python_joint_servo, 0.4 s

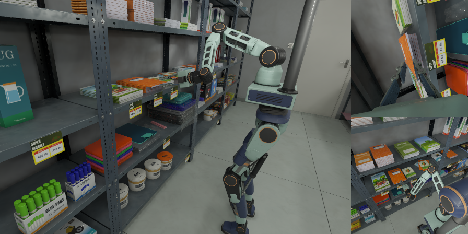R joints 16 69 55 129 18 -92 43, 590 205 1010, 96 2 -26, -26 0 -96, 24. Torso joints 422. Base. Camera -66 1200 1263, 45 -81 -38, -86 -51 5
arm.servo_j([0.274, 1.201, 0.966, 2.243, 0.320, -1.607, 0.746])
arm.gripper.move(0.024)
torso.move(0.422)
base.move(0.000, 0.000, 0.000)

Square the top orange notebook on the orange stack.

arm.servo_j([0.292, 1.196, 0.960, 2.238, 0.313, -1.585, 0.747])
